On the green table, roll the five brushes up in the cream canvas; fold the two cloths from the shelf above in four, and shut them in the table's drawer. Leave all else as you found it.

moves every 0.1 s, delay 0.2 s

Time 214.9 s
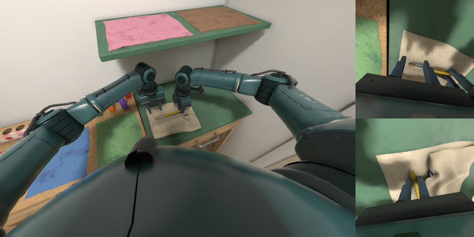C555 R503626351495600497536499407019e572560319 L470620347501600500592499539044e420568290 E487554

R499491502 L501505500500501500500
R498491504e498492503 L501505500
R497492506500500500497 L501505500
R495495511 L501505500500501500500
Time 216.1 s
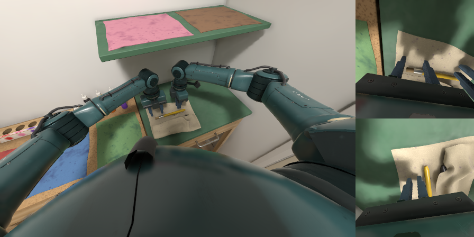C555 R499625359495600498536500407014e566559321 L471626347500600500593500536044e423570290 E487554

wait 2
L500500500
R500501500 L500501500
R500502500 L500502500
R500503500 L500502500
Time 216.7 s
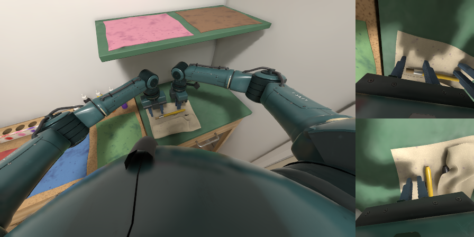C555 R499626359495600498536500407014e565559321 L471627347500600500593500536044e423570290 E487554

L500502500
R500502500
R500503501 L500502501
R499503502 L499502502
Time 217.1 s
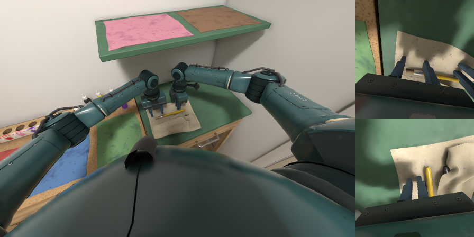C555 R499627359495600498536500407014e565560321 L471628348500600500593500536044e423570290 E487554

R498502505500499500500 L498502504500499500500
R496502508500498500500 L497502507
R495502510500498500500 L496502509500498500500
R494502511500498500500 L495502510
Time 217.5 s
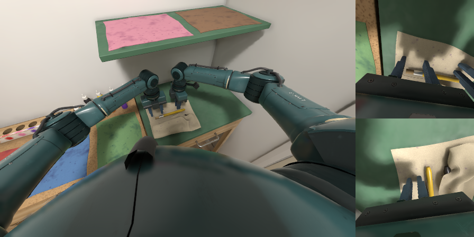C555 R498627361495600498537500407014e563560322 L470628349500600500593500537044e424570290 E487554

R494502512500498500500 L495502510500498499500
R494502512500498500500 L495502510500498499500
R494502512500498500500 L495502510500498500500
R494501512500498500500 L495502510500498500500
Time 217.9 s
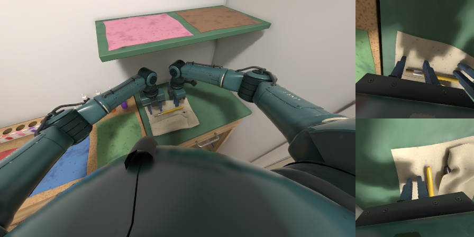C555 R496627365496600498540500408014e558559322 L468627353500600500592500539044e426568291 E487554

R494501512500498501500 L495502510500498500500
R494502512501498501500 L495502510500498500500
R494502511501498500500 L495502509500498500500
R494501511500498500500 L496502509500498499500
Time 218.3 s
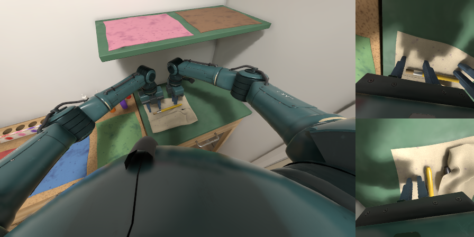C555 R494627370495600498542500409014e552559322 L466628357500600500591501542044e428567293 E487554

R495502510500498500500 L496502508
R496502507 L497502506500499500500
R498502504
L499502502
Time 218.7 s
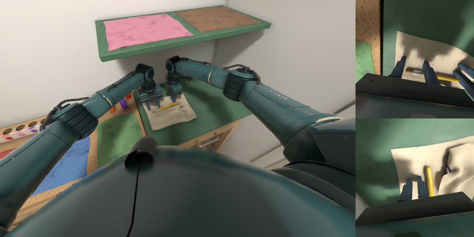C555 R492627374496600498545500410014e546558322 L464627360500600499590500544044e431565294 E487554

hold
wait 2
L500500500
L500497500501500500503
L500493499
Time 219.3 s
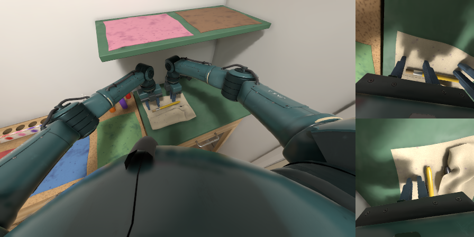C555 R491627374496600498545500410014e545558322 L464627360500600499590500544044e431565294 E487554

L501489498500500500508
L503488495500499500500
L506488491501498500510
L509489484503498501500
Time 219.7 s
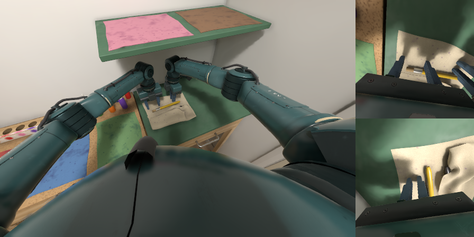C555 R492627374496600498545500410014e545558322 L465624359500600500590500544052e428565294 E487554

L513489479504497502512
L516491475504497503500
L519493475503497502514
L523496479502498501500
